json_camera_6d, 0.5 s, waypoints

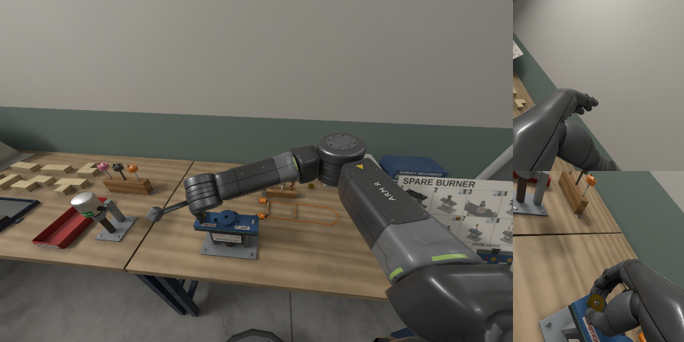R -180 145 548, -1 77 64, -52 -55 66, 20, tips 18 30 124, 24 64 125, 6 65 124, -10 41 59, -21 40 54. L -263 -132 134, 50 -48 72, 84 47 -27, 96, tips 15 12 123, 21 -106 124, 4 -106 125, -13 -107 122, -28 -104 102. Base. Head -15 38. Camera 1430, 1 -78 -63
{"right": {"position": [-0.180, 0.145, 0.548], "rotation": [-0.856, 0.324, -0.403, -0.517, -0.546, 0.659], "gripper": 0.020, "thumb": [0.018, 0.030, 0.124], "index": [0.024, 0.064, 0.125], "middle": [0.006, 0.065, 0.124], "ring": [-0.010, 0.041, 0.059], "little": [-0.021, 0.040, 0.054]}, "left": {"position": [-0.263, -0.132, 0.134], "rotation": [0.214, -0.742, -0.635, 0.841, 0.470, -0.267], "gripper": 0.096, "thumb": [0.015, 0.012, 0.123], "index": [0.021, -0.106, 0.124], "middle": [0.004, -0.106, 0.125], "ring": [-0.013, -0.107, 0.122], "little": [-0.028, -0.104, 0.102]}, "base": [0.000, 0.000, 0.000], "head": [-0.262, 0.662]}

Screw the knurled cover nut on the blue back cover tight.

{"right": {"position": [-0.180, 0.145, 0.549], "rotation": [-0.982, 0.113, -0.154, -0.191, -0.626, 0.756], "gripper": 0.005, "thumb": [0.015, 0.042, 0.120], "index": [0.023, 0.060, 0.124], "middle": [0.006, 0.060, 0.123], "ring": [-0.011, 0.043, 0.056], "little": [-0.021, 0.041, 0.051]}, "left": {"position": [-0.263, -0.133, 0.134], "rotation": [0.215, -0.743, -0.634, 0.841, 0.471, -0.267], "gripper": 0.096, "thumb": [0.015, 0.012, 0.123], "index": [0.021, -0.106, 0.124], "middle": [0.004, -0.106, 0.125], "ring": [-0.013, -0.107, 0.122], "little": [-0.028, -0.104, 0.102]}, "base": [0.000, 0.000, 0.000], "head": [-0.262, 0.662]}
